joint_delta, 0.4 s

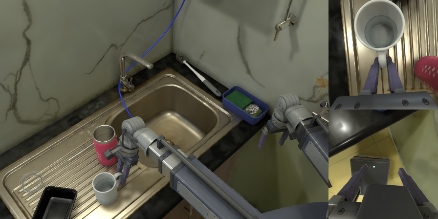R joints -5 2 5 0 -90 5, 456 -138 843, 0 0 -100, 0 -100 0, 80. L joints 29 38 38 -19 -91 -89, 423 470 856, -17 28 -95, 86 52 -1, 18. Torso joints 592. Camera -231 481 1921, 66 -17 -74, -23 -97 2

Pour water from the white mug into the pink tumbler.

L500500500500500500482
